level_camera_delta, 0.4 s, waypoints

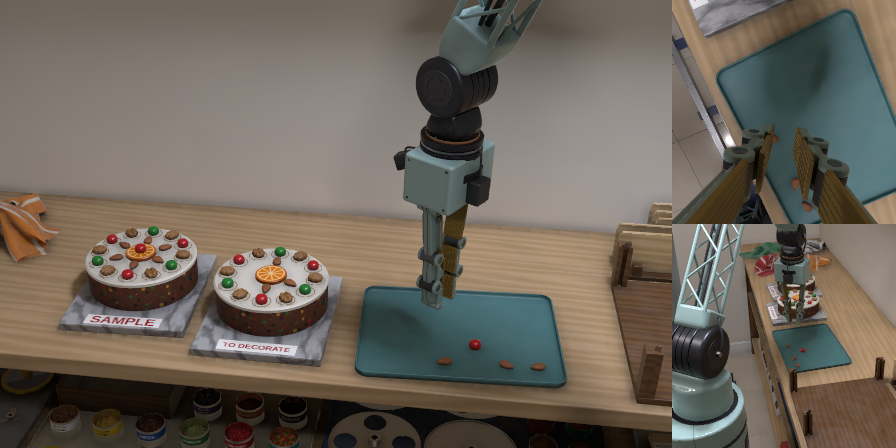R 159 756 1169, -2 100 1, 63 0 78, 26. Camera 883, 0 48 88, 100 0 0

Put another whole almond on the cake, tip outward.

R611559458499501498500
